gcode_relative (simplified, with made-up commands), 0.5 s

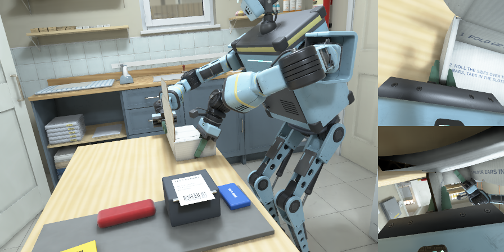R 585 -90 850, 19 95 -24, -98 19 0, 5. L 550 143 821, 49 -9 -87, -16 -99 1, 10. Base. Camera 890 986 1220, -34 -89 -31, -92 38 -9

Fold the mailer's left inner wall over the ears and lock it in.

T1 G91 G1 X-8.6 Y-59.2 Z14.8 A0.0 B0.0 C0.0 S29.7
T2 G91 G1 X0.8 Y-0.2 Z13.9 A0.0 B0.0 C0.0 S0.0
